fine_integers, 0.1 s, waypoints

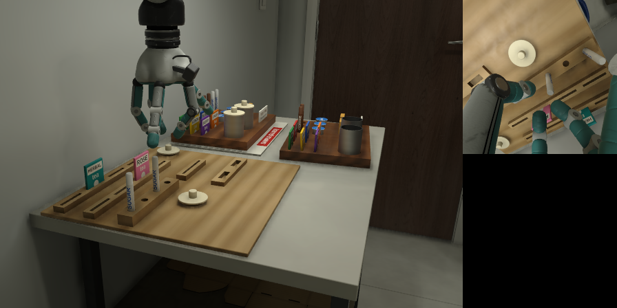R 674 201 953, 0 -1 -100, 100 1 0, 28, tips 0 -22 146, 113 -36 129, 13 18 147, -13 17 146, -113 -36 129. Base. Camera 292 881 1174, 33 -88 -33, -93 -36 1
67448,20129,95305,22043,22331,-85,2751,0,-2173,14637,11294,-3634,12919,1255,1770,14657,-1318,1740,14619,-11304,-3636,12893,0,0,0

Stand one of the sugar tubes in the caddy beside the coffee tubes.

67824,23299,94499,22251,22171,37,2753,0,-2183,14637,11300,-3627,12941,1255,1785,14654,-1333,1745,14616,-11246,-3633,12957,-8,51,1
